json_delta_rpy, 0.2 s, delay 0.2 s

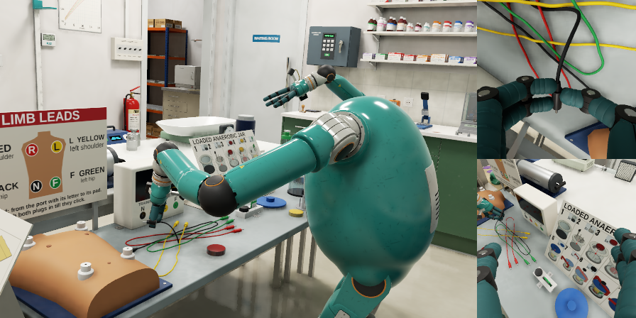R 388 -236 418, 70 51 -50, 59 -81 0, 126, tips 0 -75 146, 12 74 147, -12 74 147. L 527 300 71, 26 -12 -96, -43 87 -23, 4, tips 0 12 130, 12 -8 129, -12 -10 130. Base. Camera -239 1319 558, 43 -88 -21, -89 -45 6

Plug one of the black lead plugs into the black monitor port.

{"left": {"position": {"x": 6.4, "y": -18.0, "z": -2.4}, "rotation": {"roll": -1.0, "pitch": -0.7, "yaw": -8.0}, "grip": 0.00}}
